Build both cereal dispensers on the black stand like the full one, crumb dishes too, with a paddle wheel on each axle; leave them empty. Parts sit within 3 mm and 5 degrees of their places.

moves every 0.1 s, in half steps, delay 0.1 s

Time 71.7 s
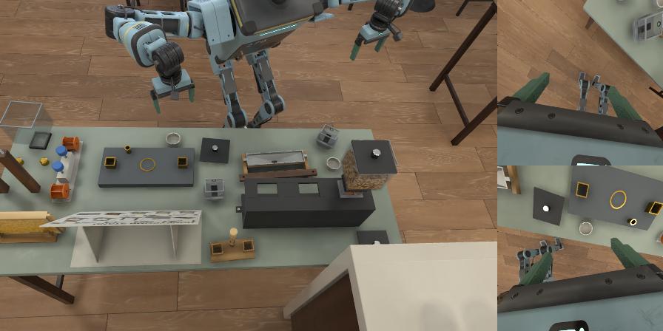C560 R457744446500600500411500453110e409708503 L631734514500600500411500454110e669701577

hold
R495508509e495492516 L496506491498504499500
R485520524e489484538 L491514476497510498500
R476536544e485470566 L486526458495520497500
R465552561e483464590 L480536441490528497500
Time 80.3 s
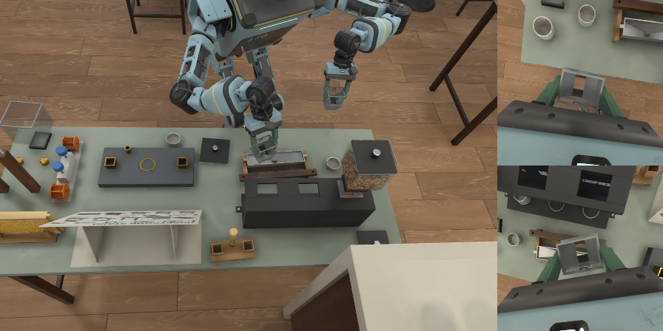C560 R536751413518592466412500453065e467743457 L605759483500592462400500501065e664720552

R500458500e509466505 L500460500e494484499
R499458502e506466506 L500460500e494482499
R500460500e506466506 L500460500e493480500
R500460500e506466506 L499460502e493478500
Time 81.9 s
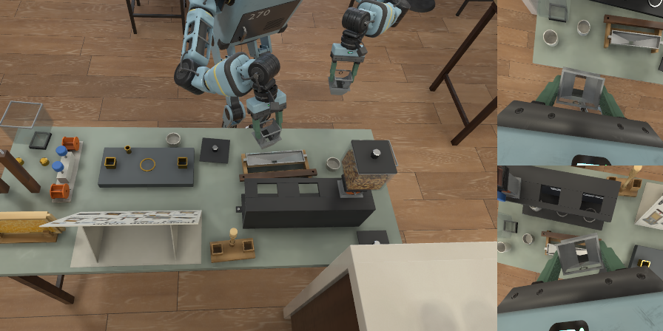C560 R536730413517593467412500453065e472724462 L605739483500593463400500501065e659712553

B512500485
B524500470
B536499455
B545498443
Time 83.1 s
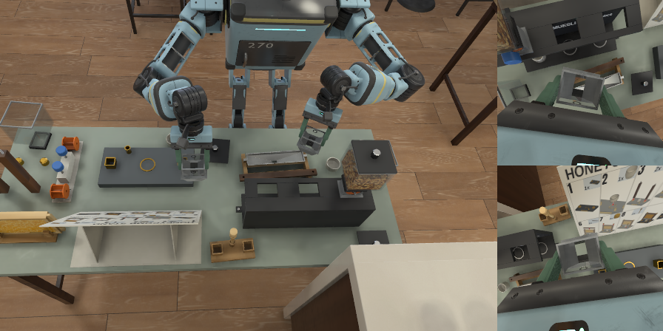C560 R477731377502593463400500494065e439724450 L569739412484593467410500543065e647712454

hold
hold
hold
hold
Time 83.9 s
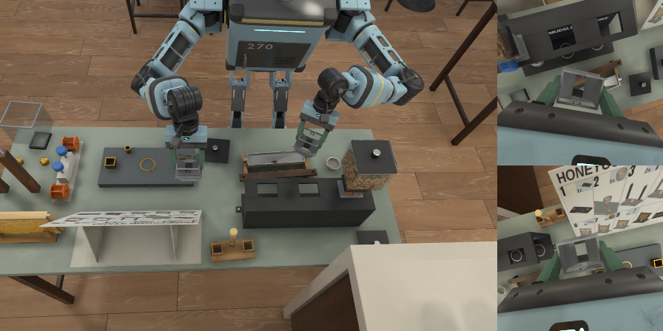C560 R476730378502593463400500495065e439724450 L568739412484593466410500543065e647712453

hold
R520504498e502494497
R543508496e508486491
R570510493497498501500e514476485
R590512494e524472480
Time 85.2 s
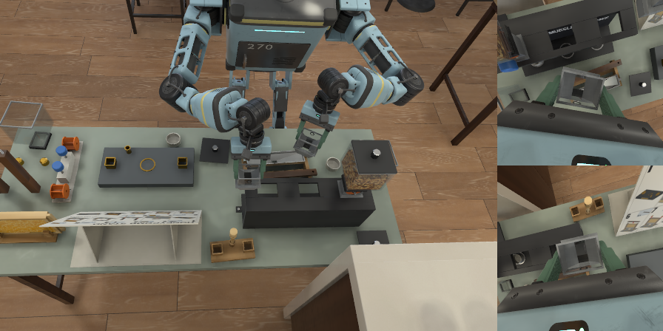C560 R526738377502593462400500494065e469719438 L568739412484593466410500543065e647712453

R561518504
R538512502501500498500
R519506500
R507504500
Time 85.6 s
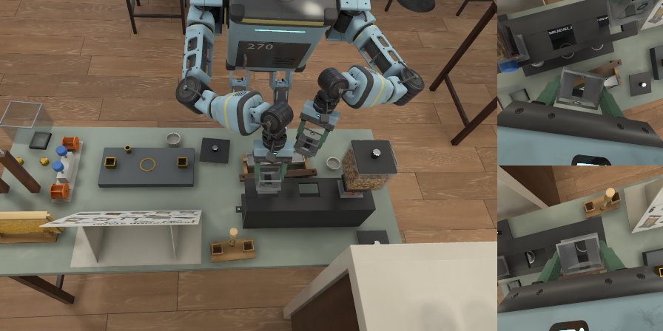C560 R538742377502593463400500495065e477719438 L568739412484593466410500543065e647712453

R502500501
hold
hold
hold
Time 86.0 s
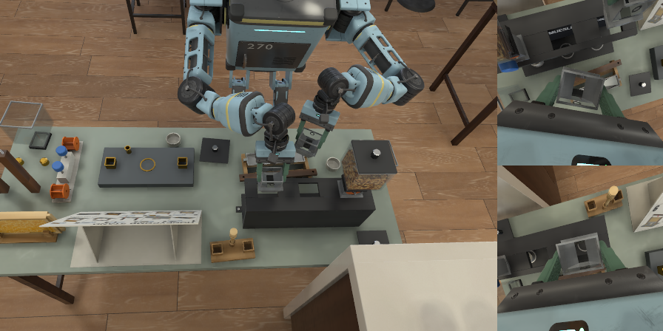C560 R539742377502593463400500495065e478719438 L568739412484593466410500543065e647712453

R499508502
R499516502500498500500
R499528502
R500536500
R500538500
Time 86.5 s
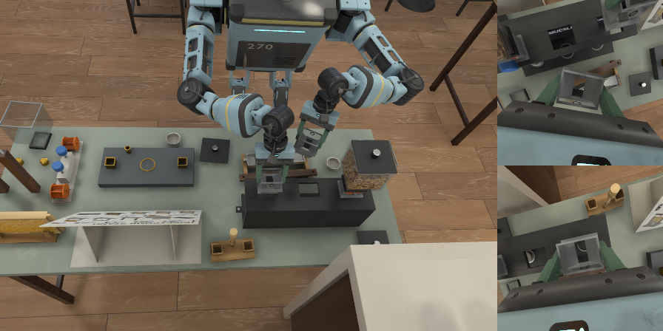C560 R539747377502593463400500494065e477723439 L568739412484593466410500543065e647712453

R500534500
R500530500
R498526499
R500520500
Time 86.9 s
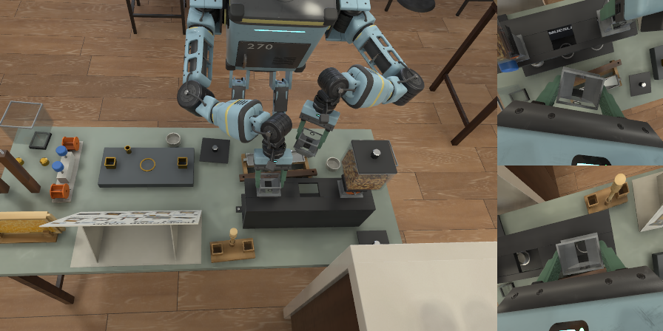C560 R539754377502593463400500494065e476726440 L568739412484593466410500543065e647712453

R499518502
R499512502
hold
hold
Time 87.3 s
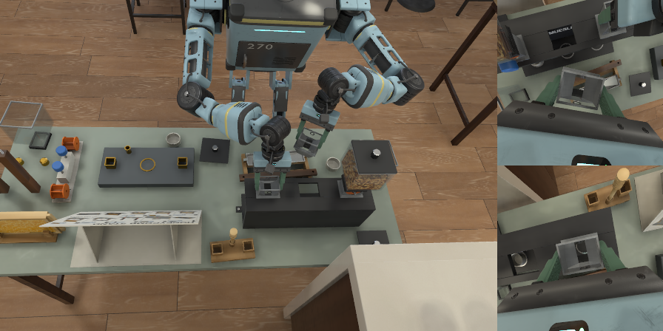C560 R539757377503593462400500494065e476727440 L568739412484593466410500543065e647712453

R500504500500500500516
hold
hold
hold
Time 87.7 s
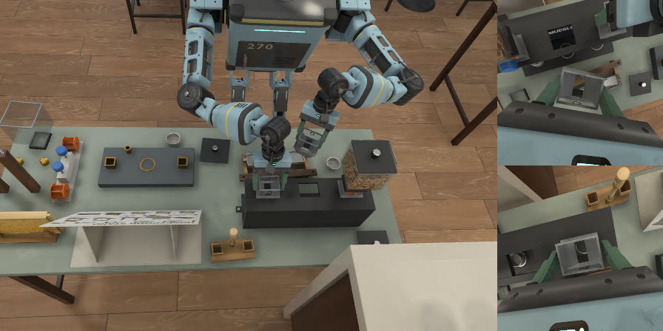C560 R539757377502593462400500494081e476728440 L568739412484593466410500543065e647712453

R500488500 L501500491500496500500
R500470500 L503500476500490500500
R489452503502502501500 L504500455500482500500
R469442509503508499500e477472491 L506500436498474499500
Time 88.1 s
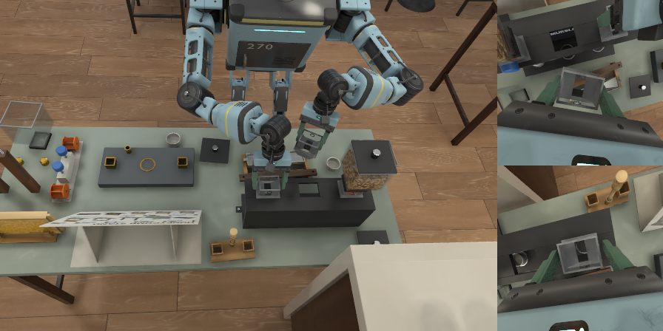C560 R539753377502593462400500494081e476725440 L568739409485593466408500538065e644712452

R441440516503514499500e456474495 L506500424498468499500
R418446523504518500500e437474499 L507500423498466499500
R409452526504522500500e420460500 L506504424498466499500
R403462528507524500500e410448506 L507510427500468500500
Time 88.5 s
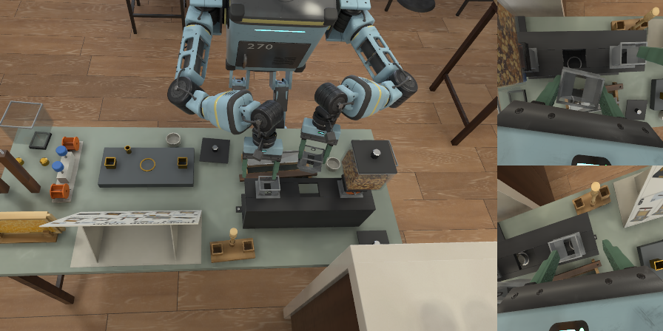C560 R525740382498593464400500506081e462718439 L570739392494593463401500515065e636710447

R400466530507524500500e405442514 L507510439500472500500
R400472530507524500500e407442523 L504508458498478499500
R399478532507526500500e406444532 L503508476498488499500
R399482532505526499500e411444539
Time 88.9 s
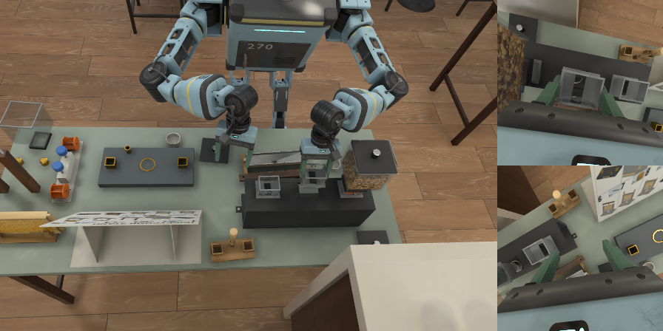C560 R502734388492595470403500524081e442706444 L570741380502593463400500496065e629709445

R396488533507524497500e416458545 L501500498
R399494532507524497500e426482549
R396500533508526498500e431496552 L500502500500498500500
R396500533507526497500
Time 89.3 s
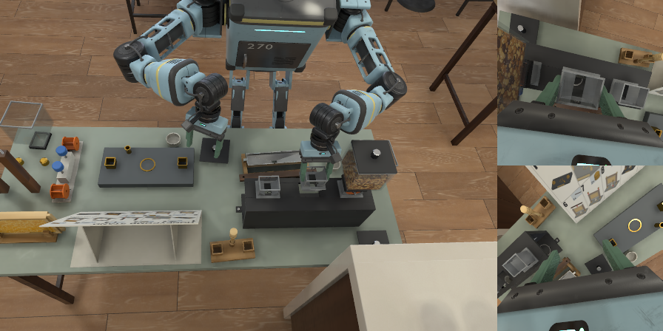C560 R480732396489596476410500543081e424700456 L570741379502593463400500495065e629709445

R398506534505524499493 L502502501500500500500
R399510532505524499500
R399512532507526497493
R397514531507526497493
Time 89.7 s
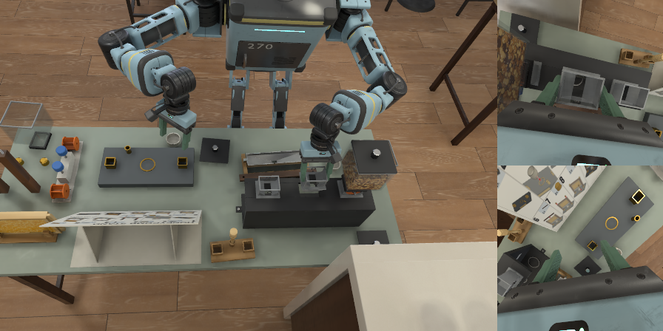C560 R457733404487598482419500559073e412701469 L571742379502593462400500495065e629709445

R399516532505524496500
R399520532505524496493
R399522532504526498500
R401524531504526498493
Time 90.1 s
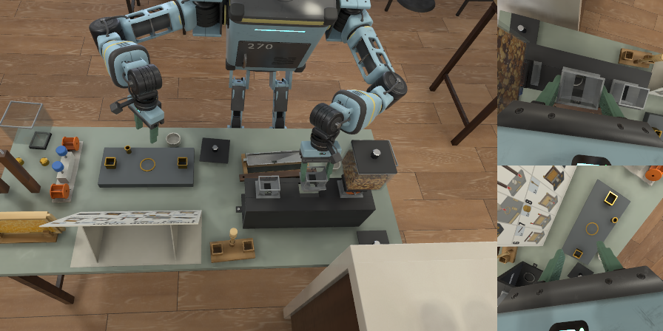C560 R434737411488599489432500574060e403702484 L571742379502593462400500495065e629709445

R402526529503524495500
R402530529503524495493
R404534531503524495500
R407536530503524495493
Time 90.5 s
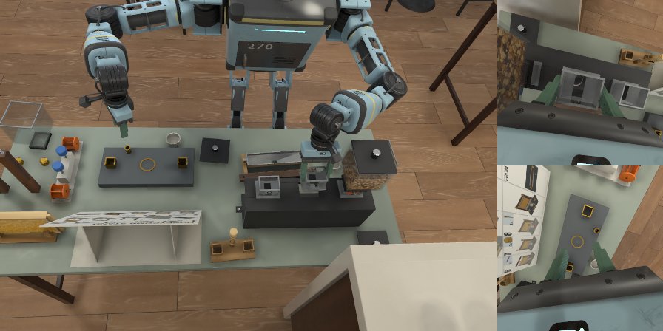C560 R413744418490599493447500585046e398701497 L571742379502593462400500495065e629709445

R408538528502522497500
R408542528502522497500
R411546527503522495500
R413550527503522495500
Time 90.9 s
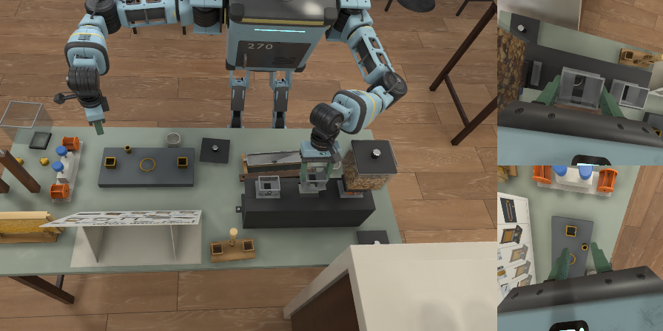C560 R392753425493600497463500593039e397700504 L571742379502593462400500495065e629709445

R413554527502522497500
R414558525500522496500
R418560523500520496500
R423564523500520496500
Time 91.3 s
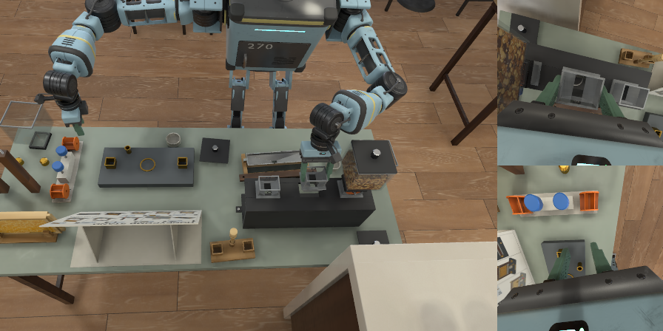C560 R373765431497600500479500598039e397702505 L571742379502593462400500495065e629709445

R431560521499518497500
R445550518501514498500
R459540513501510498500
R469532509498508499500e504508482
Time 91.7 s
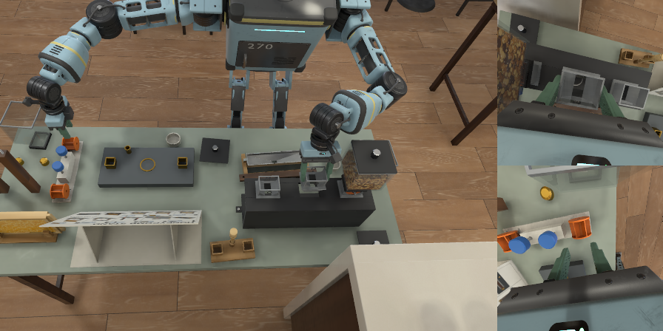C560 R359778436500600501492499600039e398706500 L571741379502593462400500495065e629709445

R478520505
R490508501500502500500
hold
hold
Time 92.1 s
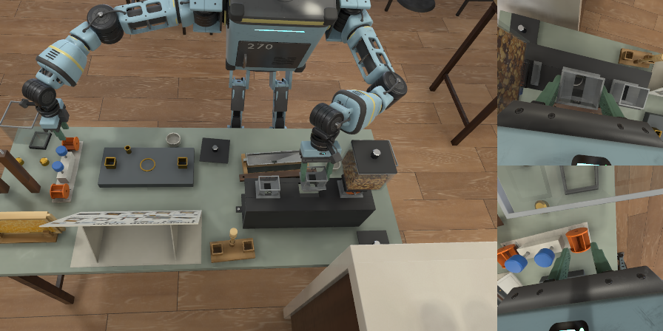C560 R356781436500600500495500600039e399707498 L571742379502593462400500495065e629709445

hold
L502508501500502500500
L503518502
L504530500
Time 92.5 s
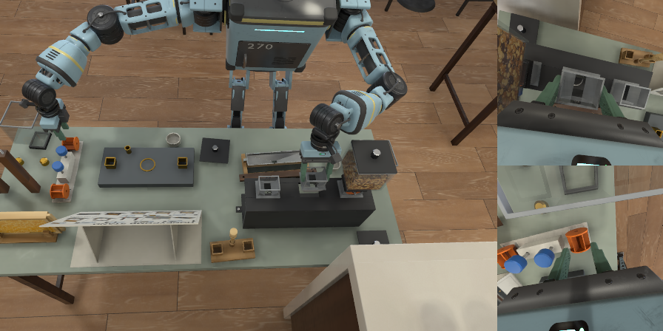C560 R356781437500600500495500600039e399707498 L571744380502593463400500496065e630710445

L502536501
L500538500
L500536500
L500528500
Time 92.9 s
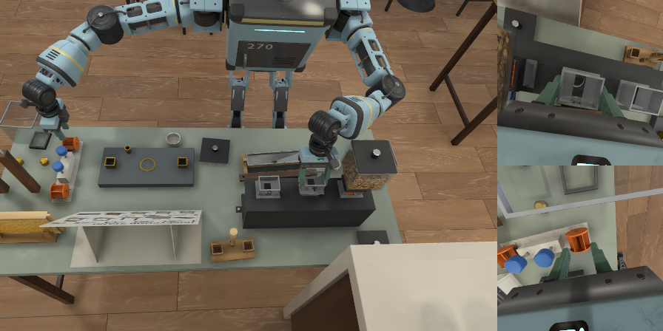C560 R356781436500600500495500600039e399707498 L571751379502593462400500496065e630715446

L502524501
L500522500
L499520502
L499510502
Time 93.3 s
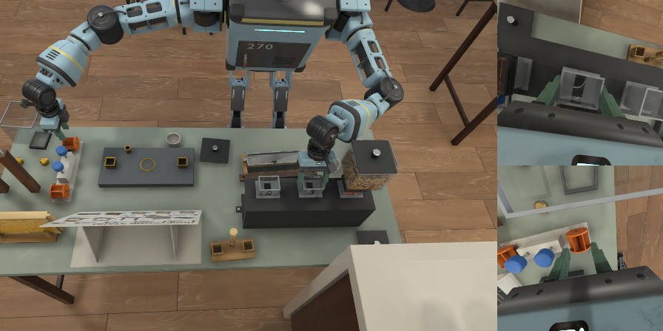C560 R356781436500600500495500600039e399707498 L571756379502593462400500496065e630717447

hold
hold
R501516498
R500534496500498500500
R500544496
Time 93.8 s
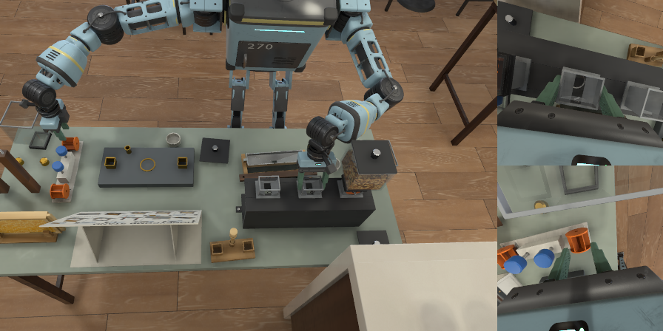C560 R356784436500600501494499600039e399708496 L571757379501593462400500496065e630718447

R500544496
R501540498
R500532500
R501518498
